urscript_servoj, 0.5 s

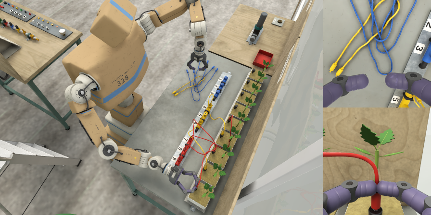R joints 44 25 -74 56 41 -13 149, 676 -292 991, 100 0 3, 0 -100 0, 0, tips 0 -8 130, 0 7 131. L joints 125 49 -122 119 -73 13 -4, 357 334 1035, 6 0 -100, 94 35 6, 18, tips 0 17 130, 0 -17 130. Torso joints 561. Base. Camera 641 -568 2083, -27 45 -85, 86 52 0
servoj([0.7607, 0.4363, -1.2855, 0.9760, 0.7232, -0.2304, 2.6090]) # right
rq_move(255) # right
set_thumb([0.000, -0.008, 0.130]) # right
set_index([0.000, 0.007, 0.131]) # right
servoj([2.1753, 0.8537, -2.1279, 2.0707, -1.2809, 0.2320, -0.0630]) # left
rq_move(218) # left
set_thumb([0.000, 0.017, 0.130]) # left
set_index([0.000, -0.017, 0.130]) # left
set_torso([0.561])
set_base([0.000, 0.000, 0.0000])

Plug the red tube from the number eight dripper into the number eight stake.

servoj([0.7538, 0.4293, -1.2765, 0.9602, 0.7066, -0.2244, 2.6068]) # right
set_thumb([0.000, 0.017, 0.108]) # right
set_index([0.000, -0.029, 0.094]) # right
servoj([2.1730, 0.8453, -2.1275, 2.0590, -1.2806, 0.2364, -0.0661]) # left
rq_move(219) # left
